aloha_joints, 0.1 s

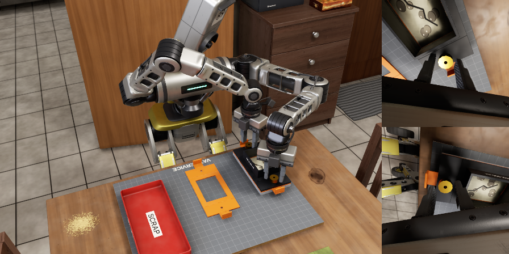R joints 140 -17 -120 91 -32 58 139, 311 123 74, 0 0 -100, 90 44 0, 37. L joints 94 30 -85 87 93 -97 -162, 490 127 65, 0 0 -100, 63 78 0, 37. Torso joints 219. Base. Camera 1303 -369 968, -77 22 -60, 31 95 -5
[1.645, 0.529, -1.478, 1.511, 1.627, -1.701, -2.834, 0.34, 2.448, -0.295, -2.099, 1.594, -0.550, 1.010, 2.431, 0.34, 0.219, 0.000, 0.000, 0.000]

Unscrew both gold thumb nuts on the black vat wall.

[1.632, 0.534, -1.485, 1.518, 1.616, -1.686, -2.833, 0.34, 2.391, -0.292, -2.091, 1.608, -0.625, 0.991, 2.479, 0.34, 0.220, 0.000, 0.000, 0.000]
